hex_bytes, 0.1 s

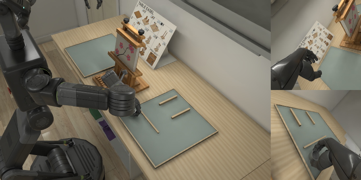R -20 985 844, 1 100 0, 88 0 -48, 30, tips 15 24 124, 24 69 125, 6 69 125, -10 40 60, -21 40 55. L -257 696 1433, 0 100 0, -100 0 -3, 37, tips 15 -21 124, 21 -73 125, 4 -73 125, -12 -73 122, -27 -75 109. Base. Camera 1887, 0 70 71, 100 0 0

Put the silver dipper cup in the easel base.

7FE7FD7DF800800800D728008008008008008008008008008018067EF7FB7FE7F28008008008008008009D2800800800800800800800800800800800800800800800800800800
